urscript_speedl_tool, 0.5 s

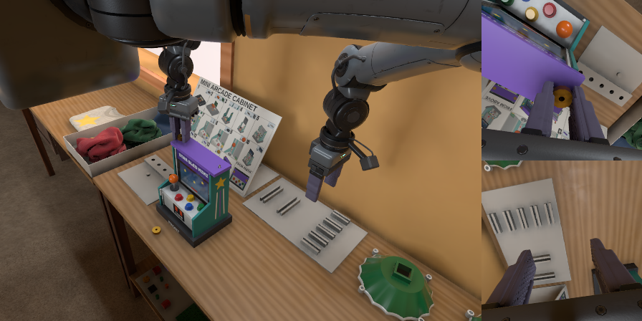R 218 466 529, 0 100 0, -72 0 -70, 68. L -145 479 741, 1 100 -1, -91 1 41, 22. Base. Camera 728, 3 60 80, 100 -6 0

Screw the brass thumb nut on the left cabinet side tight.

speedl(in_tool([0.000, 0.000, 0.000, 0.00, 0.00, 0.00]), a=5) # right
rq_move(71) # right
speedl(in_tool([0.000, 0.000, 0.000, 0.00, 0.01, -1.42]), a=5) # left
rq_move(154) # left
set_base([0.000, 0.000, 0.000])
